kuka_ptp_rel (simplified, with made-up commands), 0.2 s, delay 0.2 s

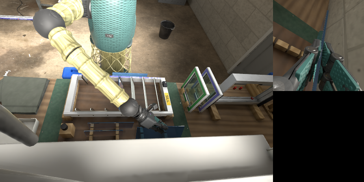R joints 110 2 53 74 9 -16 75, 877 337 954, 21 82 -53, 90 5 44, 5. Torso joints 563. Base. Camera 1126 92 1648, -56 13 -82, 2 99 15

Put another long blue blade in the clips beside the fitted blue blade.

PTP_REL {A1 3.90, A2 1.50, A3 -1.94, A4 6.86, A5 3.49, A6 6.37, A7 4.30}
GRIP(0.1)
